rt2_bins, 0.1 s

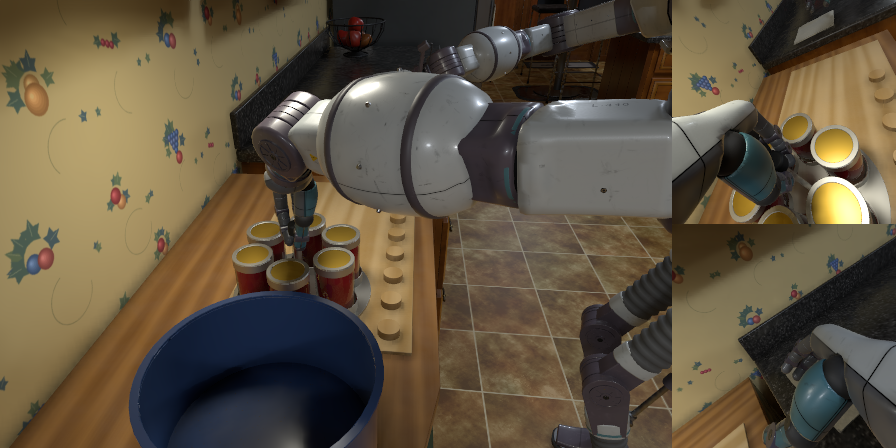R 777 -125 163, 43 72 -54, 86 -51 1, 78, tips 22 9 153, 30 107 154, 6 107 154. L 662 475 127, 0 -1 -100, -70 71 -1, 2, tips 21 -47 152, 34 -71 154, 8 -66 151. Base. Camera 312 1083 551, 36 -79 -50, -92 -40 -4

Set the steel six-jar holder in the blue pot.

0 128 128 128 128 128 128 89 128 128 128 128 128 128 128 128 128 129 128 137 128 128 128 255 128 128 128 128 128 128 128 128 128 128 128 128
